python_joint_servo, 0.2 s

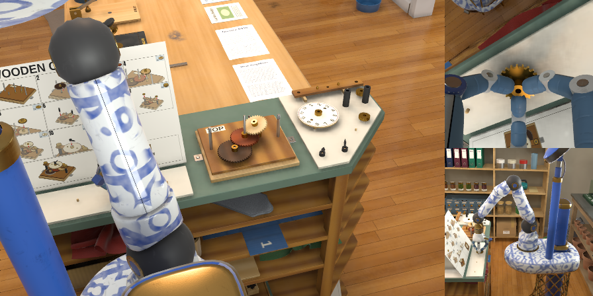R joints -26 17 -23 128 10 37 -30, 402 32 934, -1 -1 -100, 89 45 -1, 11, tips 0 -15 132, 11 7 132, -12 6 132. Torso joints 549. Base. Camera -490 33 1788, 73 -20 -65, -30 -95 -5
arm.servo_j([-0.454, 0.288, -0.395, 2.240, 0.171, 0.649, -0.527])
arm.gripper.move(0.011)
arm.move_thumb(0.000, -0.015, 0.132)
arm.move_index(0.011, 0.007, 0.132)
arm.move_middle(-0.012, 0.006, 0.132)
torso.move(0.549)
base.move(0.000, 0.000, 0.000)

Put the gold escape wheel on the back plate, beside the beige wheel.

arm.servo_j([-0.461, 0.246, -0.409, 2.224, 0.140, 0.702, -0.508])
arm.gripper.move(0.000)
arm.move_thumb(0.000, -0.012, 0.130)
arm.move_index(0.007, 0.004, 0.129)
arm.move_middle(-0.007, 0.005, 0.129)
